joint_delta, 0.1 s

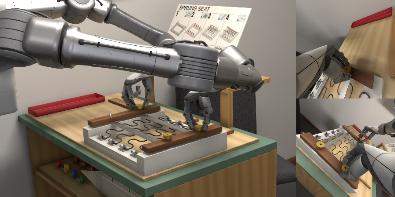R joints 63 51 -73 65 -56 68 93, 646 -186 110, -1 1 -100, -19 98 1, 23, tips 15 29 135, 27 67 136, 6 69 134, -11 46 60. L joints 95 20 -128 46 -51 95 -13, 649 137 110, -1 0 -100, 75 -67 -1, 25, tips 15 -28 134, 26 -68 135, 6 -70 135, -12 -47 60. Torso joints 752. Base. Camera -288 -1266 592, 55 79 -26, 81 -58 -5

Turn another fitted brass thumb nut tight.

R500500500501499499498510t500497499i500507500m501507500r500497506 L500500500500500500501505t500502500i500496500m500496500r500500500 B500500500
